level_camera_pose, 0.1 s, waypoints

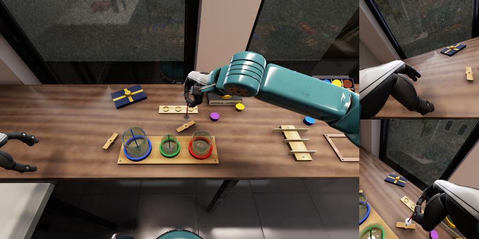R 23 364 369, -33 94 2, -22 -10 97, 0, tips 18 38 106, 20 52 108, 6 44 63. L -426 429 218, 27 93 24, 41 11 -90, 73, tips 15 -3 124, 21 -91 126, 4 -91 125. Base. Head 0 51. Camera 1393, 0 78 63, 100 0 0
R506591342467594502478490597000t500500500i500500500m500500500 L393607305527593524541511410073t500500500i500500500m500500500 B500500500 E500500

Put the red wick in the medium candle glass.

R511590335467594499473492596000t501504498i500497498 L394607305527594523541511409074t500501500i500502500
